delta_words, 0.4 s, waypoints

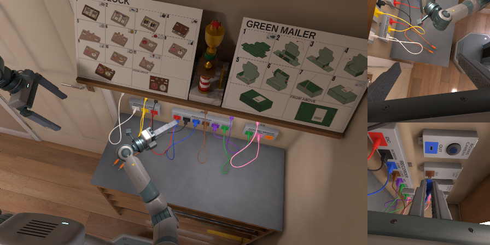R 0 1023 618, 81 2 59, 8 -99 -8, 12. L -420 796 525, 43 90 3, 8 0 -100, 128. Base. Camera 1285, 4 85 52, 100 -4 0

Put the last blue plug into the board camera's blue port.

R right 12 up 2 away 68 tipnear 4 ccw 4 tipright 4 close 11 L right 0 tipaway 0 open 1 B500500500
